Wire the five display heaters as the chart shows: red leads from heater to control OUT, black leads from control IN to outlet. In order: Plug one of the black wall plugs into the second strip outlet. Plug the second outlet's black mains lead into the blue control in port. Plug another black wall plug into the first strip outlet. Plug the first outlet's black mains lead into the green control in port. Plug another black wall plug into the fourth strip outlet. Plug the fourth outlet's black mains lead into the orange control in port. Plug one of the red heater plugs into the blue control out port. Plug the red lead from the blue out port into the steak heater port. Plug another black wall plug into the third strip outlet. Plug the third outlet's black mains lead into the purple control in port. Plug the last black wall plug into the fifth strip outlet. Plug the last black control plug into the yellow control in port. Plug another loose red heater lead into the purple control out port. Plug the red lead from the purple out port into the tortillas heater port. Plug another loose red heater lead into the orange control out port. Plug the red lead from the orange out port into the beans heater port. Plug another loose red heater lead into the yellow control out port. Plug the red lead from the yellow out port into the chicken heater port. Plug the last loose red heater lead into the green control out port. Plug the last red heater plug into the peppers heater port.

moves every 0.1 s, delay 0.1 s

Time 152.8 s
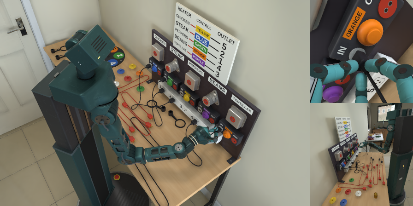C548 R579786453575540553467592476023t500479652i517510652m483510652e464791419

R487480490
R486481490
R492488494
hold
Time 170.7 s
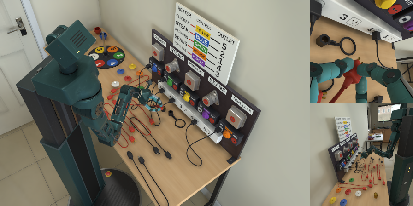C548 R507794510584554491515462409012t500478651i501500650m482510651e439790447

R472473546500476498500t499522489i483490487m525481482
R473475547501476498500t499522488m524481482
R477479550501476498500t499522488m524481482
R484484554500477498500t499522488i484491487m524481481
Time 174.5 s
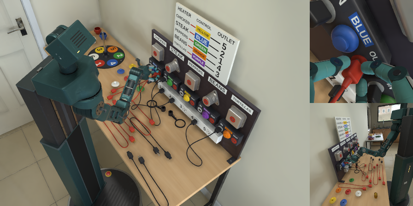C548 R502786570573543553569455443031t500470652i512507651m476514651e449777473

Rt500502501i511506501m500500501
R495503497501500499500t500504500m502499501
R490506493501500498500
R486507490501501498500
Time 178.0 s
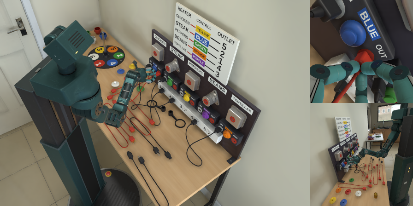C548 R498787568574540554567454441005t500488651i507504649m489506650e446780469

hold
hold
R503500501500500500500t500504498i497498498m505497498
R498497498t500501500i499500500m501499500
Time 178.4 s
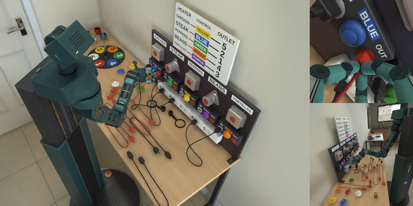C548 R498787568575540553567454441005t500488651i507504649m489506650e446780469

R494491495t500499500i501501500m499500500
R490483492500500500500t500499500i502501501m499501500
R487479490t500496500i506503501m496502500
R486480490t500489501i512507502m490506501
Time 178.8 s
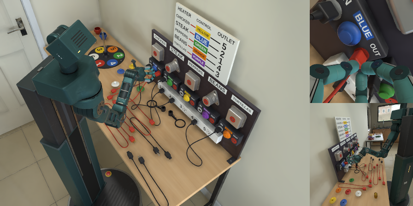C548 R495783566575540553567454441007t500486651i508505650m489507651e445781468

R492489495t500487501i514508502m488507501
R498497499t500490501i512507502m491505502
Rm495503501
Rt500498500
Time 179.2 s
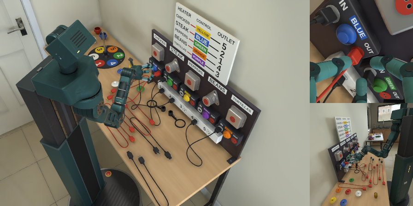C548 R492779564574540553567454441036t500473652i522513652m477513652e444781468

B499500500
B490500500
B475500500
B460500500
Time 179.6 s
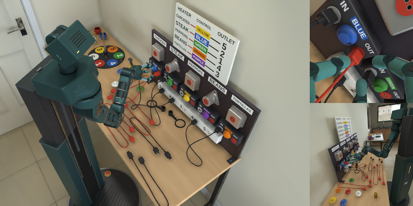C548 R489779565574540554567455441039t500472652i524514652m476514652e439781470

B452500501
B452500501
R499499500 B461500501
B477500500
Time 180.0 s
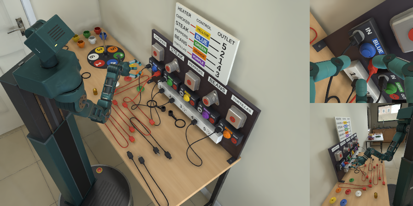C548 R468778574575540553566454441039t500472652i524514652m476514652e422781477

hold
hold
hold
hold
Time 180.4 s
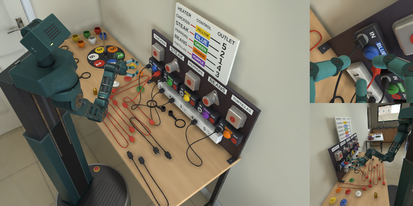C548 R469779573574540554567454441039t500472652i524514652m476514652e420781478

hold
hold
hold
hold
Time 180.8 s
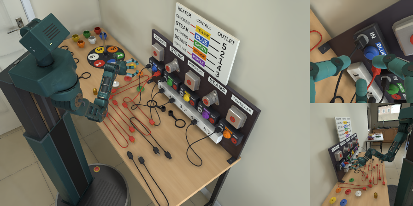C548 R468778574575540554567454441039t500472652i524514652m476514652e420781478

hold
hold
R502505488498508503500
R506511475495517506500
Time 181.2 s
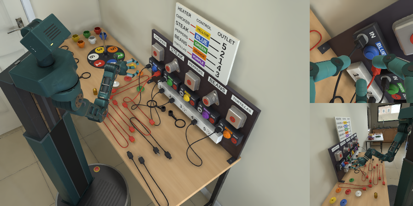C548 R469779572576542550565455439039t500472652i524514652m476514652e420781478

R507515465494523508500
R508517459495527508500
R508517456496530507500
R507516457497530506500
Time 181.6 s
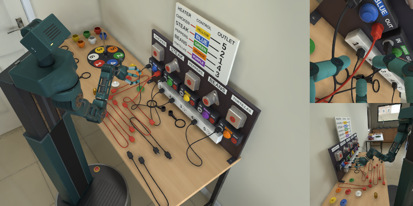C548 R472786557583552521547456424039t500472652i524514652m476514652e418782477

R506516458498530505500
R506516457499531504500
R506516457500531502500
R507517458501531501500
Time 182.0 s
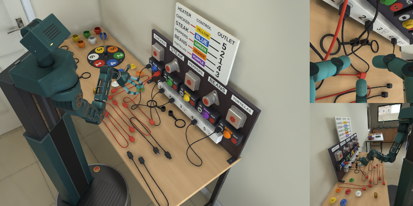C548 R475793537579558482512456411039t500472652i524514652m476514652e417783476

R509521458501531499500
R512525459500530497500
R518533464499526496500
R523538470499521496500
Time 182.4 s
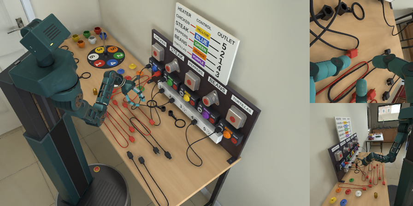C548 R479802518566557450472457414039t500472652i524514652m476514652e418784473

R521536478499514497500
R516527486499508498500
R509515493
R503505498500501499500
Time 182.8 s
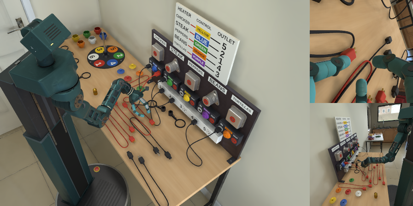C548 R488816509557553437454457422039t500472652i524514652m476514652e421784471

hold
hold
hold
hold
R506504494503499496500
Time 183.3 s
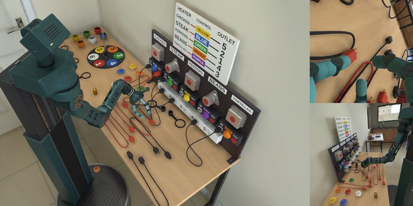C548 R487816509557553437454457422039t500472652i524514652m476514652e421784471

R513508488506498492500
R516510484507498490500
R515510486506498490500
R509516492504499494500
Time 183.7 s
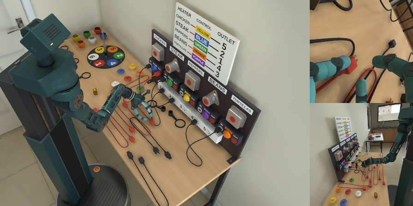C548 R492819506563551442452467419039t500472652i524514652m476514652e420787465

R504521497
R501517500
R500511500
hold
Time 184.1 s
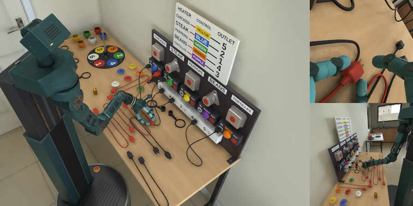C548 R495827503566550444451473417039t500472652i524514652m476514652e419788462

hold
R500502500m498501501
Rt500502500i498499500m501500501
Rt500505500i496498500m503498500
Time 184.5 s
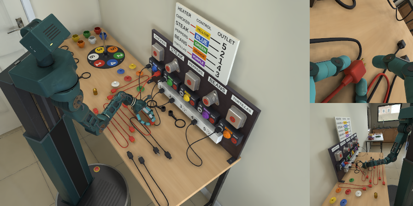C548 R495827503566550444451472417037t500472652i524514652m478513652e419788462

Rm504498500
Rt500505500i496498500m504498500
Rt500499500i496498500m499500500
Rt500499500i496498500
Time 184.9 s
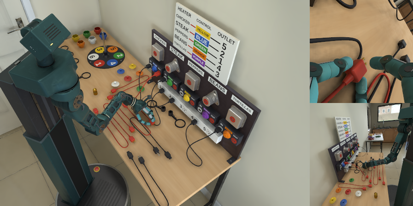C548 R495827503566550444451472417030t500476653i520511652m480511653e419788462

Ri496498500
Ri496498500
Ri496498500
Ri496498500
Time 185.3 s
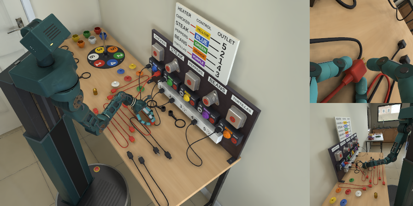C548 R495827503566550444451473417027t500475653i515509652m480512652e419788462

Ri496498500
Ri496498500
Ri496498500
Ri496497500
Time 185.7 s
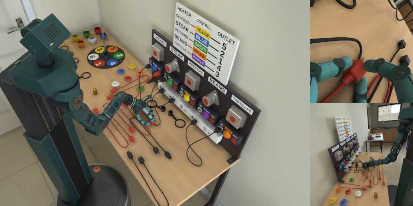C548 R495827503566550444451473417023t500475653i510506653m480512652e419788462

Ri496497500
Ri495497500
Ri495497500
Ri495497500
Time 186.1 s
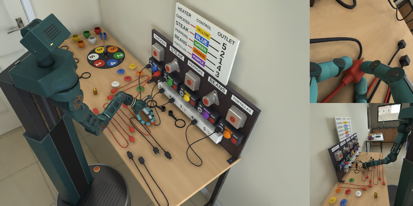C548 R495827503566550444451473417020t500475653i506504653m480512652e419788462

Rt500506498i494496496m505497498
Rt500508497i492495494m507496497
R500500500m508496497
R500496500t500507498i492495495m508495497
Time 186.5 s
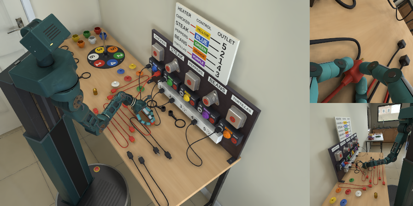C548 R495827503566550444451473417017t500477652i504502652m481511652e419788462

R500491500t500507497i491495494m509495496
R501485501t500508497i491495494m510494496
R500483500t500509497i491495494m511493495
R500488500t500509496i490494493m512493494
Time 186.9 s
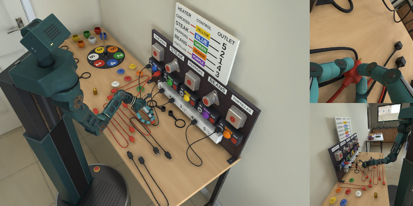C548 R495823504566550444451473417014t500478652i501501651m481511652e419788462

Rt500510496m513492494
Rt500511495i489494492m514492493
Rt500512495i488493491m516491492
R498499499500499499500
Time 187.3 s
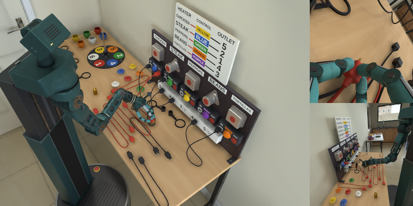C548 R495821504566550444451473417013t500479652i501500650m481511652e419788462

R486492494500495500500t500513494i487493490m518490491
R474484489500491500500t500514494i486492490m519489490
R468480486500489500500t500515493i485492489
R468479487500488500500t500516493m520488489
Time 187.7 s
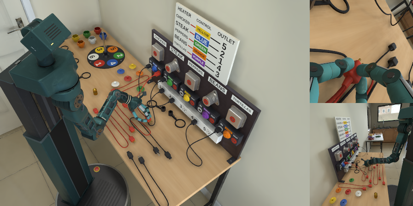C548 R488817501571550451459473413012t500479652i500500650m481511652e415790455

R471475490500485500500t500517492i484491487m521487488
R475471493500482500500i483490487m522487487
R477469494499481500500t500518491i483490486m523486486
R478468494499481499500t500519490i482490485m524486485
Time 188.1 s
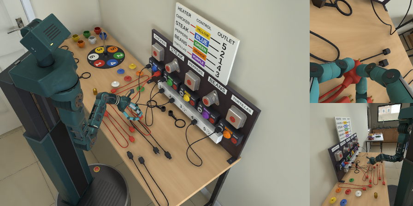C548 R474804497582550472484473405012t500479652i500500650m481511652e407793437

R478468494500481499500t500520490i481489484m525485484
R482469497499482500500
R500473509495485499500t500521489i480489483m527484483
R519478522492489498500t500522489i479488482m528483482
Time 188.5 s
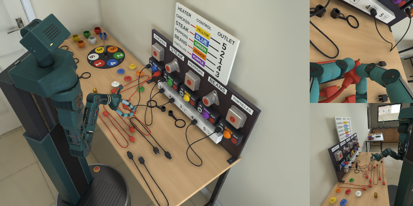C548 R468791497587549494510470405012t500479652i499500649m482511652e405793431

R530479531492489498500
R533477534493488498500t500519490i482490485m525485484
R533475533494486499500t500515493i487493490m520488489
R532474531496485500500m520488489
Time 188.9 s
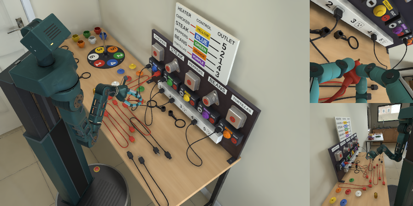C548 R482781512589546504525460412012t500479652i499500649m481511652e413791450

R531473530498484500500m520487489
R531473530499482499500m520487488
R531472530499480499500m520487488
R531471530499478500500m520487488
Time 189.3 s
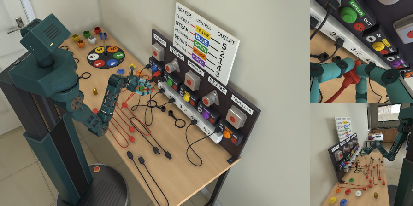C548 R493771524586546522543457421012t500479652i499500649m481511652e424788461

R530469529499476500500t500517492i486492489m521486487
R529469526500476499500m521486487
R523473521501479499500t500515492i487493490m520487488
R516480515501483499500t500515493i488493491m520487488
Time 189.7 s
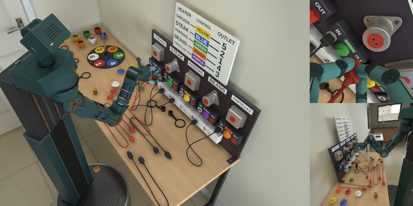C548 R507757537573545552569456442012t500479652i499500649m481511652e446775471

R508489507501490499500m520487488
R502496502m520486488
Rm520486488
Rm520486488
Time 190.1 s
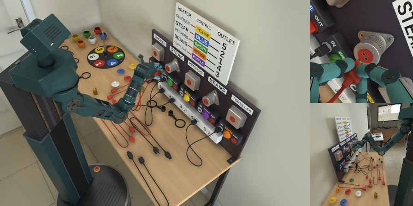C548 R509754540568544559573456448012t500479652i499500650m481511652e450772471

Rm520486488
Rm520486488
Rm520486488
Ri488494491m520486488
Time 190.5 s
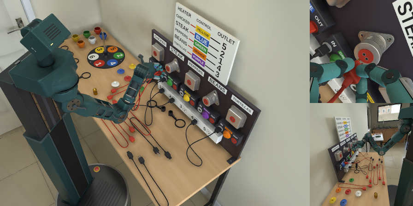C548 R509754540568544559573456448012t500479652i499500650m481511652e450773471

R501499501500501499500m520486488
R504499503501502497500m520486488
R505499505501501496500m520486488
R506500504m520486488
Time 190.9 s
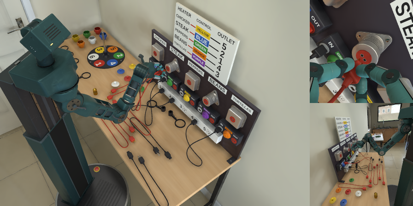C548 R510754540570542558571455446012t500479652i499500650m481511652e450773471

R506500504m520486488
R506500504i488494492m520485488
R506500504i488494492m520485488
R508500505i488494492m519485488
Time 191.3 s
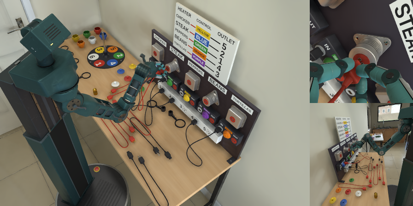C548 R512754542571541558571454446012t500479652i499500650m481511652e450772472

R508501505t499518491i486493489m522484485
R507501504t499520490i484491487m525482483
Rt499522488i482490485m527481481
Rt499522488i482491486m527481481
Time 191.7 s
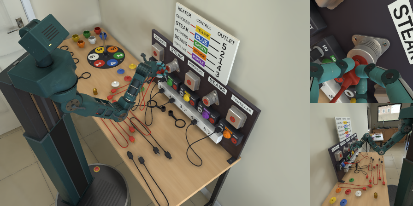C548 R513753543570541558571454447012t500479651i498499649m482511651e451771473

Rt499522488i483491486m527481481
Rt499522488i483491486m527481481
Rt499522488i483491486m527481480
Rt499522489m527481481
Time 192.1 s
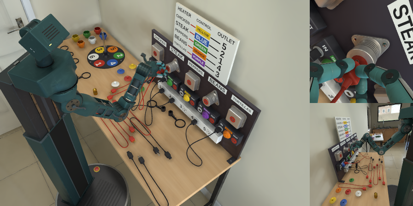C548 R513753543571541558571454447012t500480651i498499649m482511651e451771473

R506503504t499525486i479489482m531478476
R507503505t499527484i477488480m532477474
R507503505t499527484i477488479m533477473
R506503504t499527484i478488480m533477473
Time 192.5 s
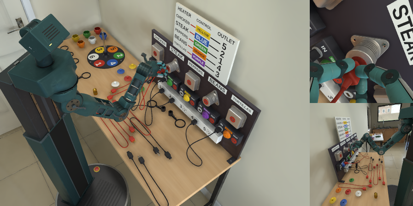C548 R514753543571541558571454446012t500480651i498499649m482511651e451771473

Rt499527484i478488480m533477473
Rt499527484i478488480m533477473
Rt499527484i478488481m533477473
Rt499527484i478488481m533477473
Rt499527484i478488481m533477473
Rt499527484i478489481m533477473
Rt499527484m533477473
Rt499523488i482491486m528481480
R504502502t500509496i493496495m512492494
R501501501t500499500i501500500m500500501
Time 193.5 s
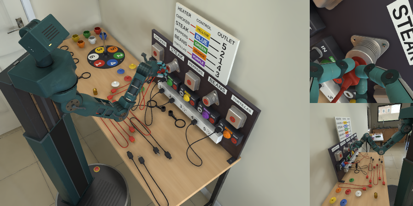C548 R514753543571541558571454446012t500480651i498499649m482511651e452771473

R501500500t500499500m499500500
Rt500499500i502501500m499500500
Rt500499499i503502500m499501499
Rt500496500i506504501m496502500
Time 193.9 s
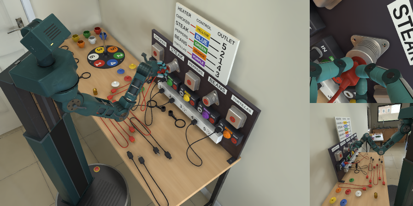C548 R514753543571541558571454446015t500476651i500500649m479512652e451771473

Rt500492500i514508502m494503500
Rt500493501i518510503m496502500
Rt500498501i517510503m499501501
R498500500500501500500t500502501m502499501
